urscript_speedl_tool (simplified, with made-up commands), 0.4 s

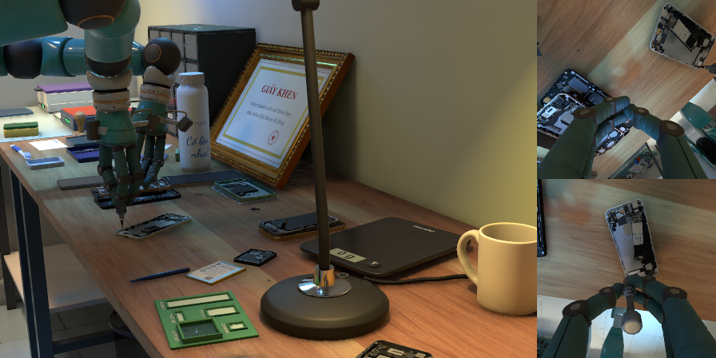R -257 326 1192, 0 100 0, 64 0 -77, 4, tips 0 -11 144, 12 10 146, -12 11 146. L -250 339 1356, -20 95 -24, -34 -29 -89, 0, tips 0 5 145, 12 -3 147, -12 -5 146. Base. Camera 391, -1 25 97, 100 2 0

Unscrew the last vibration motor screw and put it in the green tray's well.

right: speedl(in_tool([-0.001, 0.001, 0.001, 0.00, 0.00, 0.00]), a=5)
right: rq_move(255)
right: set_thumb([0.000, 0.000, 0.000])
right: set_index([0.000, 0.000, 0.000])
right: set_middle([0.000, 0.000, 0.000])
left: speedl(in_tool([0.000, 0.000, 0.000, 0.00, 0.00, 0.00]), a=5)
left: rq_move(255)
left: set_thumb([0.000, 0.000, 0.000])
left: set_index([0.000, 0.000, 0.000])
left: set_middle([0.000, 0.000, 0.000])
set_base([0.000, 0.000, 0.000])
